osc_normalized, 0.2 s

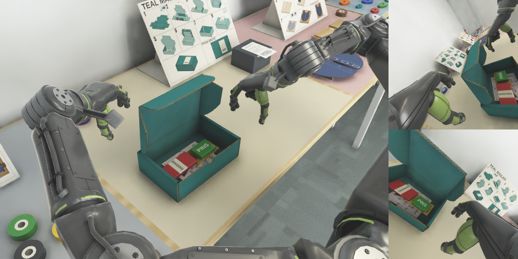R 435 -91 125, 2 1 -100, 100 3 2, 72, tips 15 3 125, 23 90 125, 6 91 126, -10 40 66, -21 39 59. L 590 218 193, 16 -34 -93, -44 82 -37, 71, tips 15 -4 125, 24 -90 126, 7 -90 126, -10 -40 66, -21 -39 59. Base. Camera 57 537 669, 52 -56 -65, -73 -68 2

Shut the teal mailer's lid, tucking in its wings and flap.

[0.061, -0.107, 0.058, 0.059, -0.094, 0.288, -0.51, 0.000, 0.000, 0.000, 0.000, 0.000, 0.000, 0.000, 0.000, 0.000, 0.000, 0.000, 0.000, 0.000, 0.000, 0.000, 0.005, -0.117, -0.010, 0.000, 0.000, 0.000, -0.49, 0.000, 0.000, 0.000, 0.000, 0.000, 0.000, 0.000, 0.000, 0.000, 0.000, 0.000, 0.000, 0.000, 0.000, 0.000, 0.000, 0.000, 0.000]
